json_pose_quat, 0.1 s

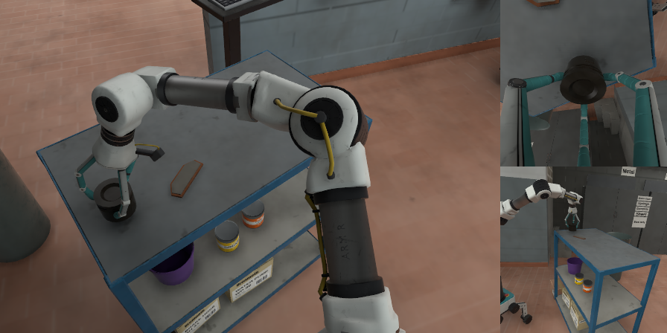R 627 -454 1105, 31 15 -94, 6 98 18, 73, tips 0 -48 198, 39 25 199, -28 18 199. Base. Camera 160 -110 1774, 22 -61 -76, -94 -34 0
{"arm": {"position": [0.627, -0.454, 1.105], "rotation": [0.155, 0.041, 0.984, 0.083], "gripper": 0.073, "thumb": [0.000, -0.048, 0.198], "index": [0.039, 0.025, 0.199], "middle": [-0.028, 0.018, 0.199]}, "base": [0.000, 0.000, 0.000]}

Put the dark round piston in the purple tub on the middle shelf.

{"arm": {"position": [0.569, -0.440, 1.136], "rotation": [0.171, 0.020, 0.980, 0.099], "gripper": 0.058, "thumb": [0.000, -0.012, 0.191], "index": [-0.006, -0.007, 0.183], "middle": [0.013, -0.007, 0.181]}}
